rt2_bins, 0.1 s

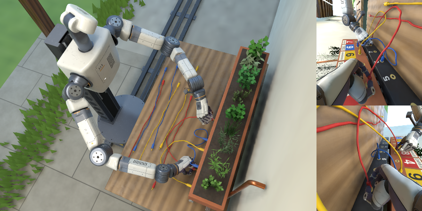R 738 -288 31, 73 2 -69, -3 100 -1, 3, tips 18 33 107, 18 57 108, 6 45 63, -10 43 56, -22 42 51. L 740 -23 130, 74 -1 -67, 2 100 0, 3, tips 18 -33 107, 18 -58 108, 6 -45 63, -10 -43 56, -22 -42 51. Base. Camera 799 -553 1422, -26 35 -90, 91 40 -10

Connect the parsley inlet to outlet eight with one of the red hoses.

0 128 128 128 128 128 128 253 128 128 128 128 128 128 128 128 128 128 128 128 128 128 128 126 128 128 128 128 128 255 127 127 128 128 129 128 128 128 128 128 128 128 128 128 128 128 128 128
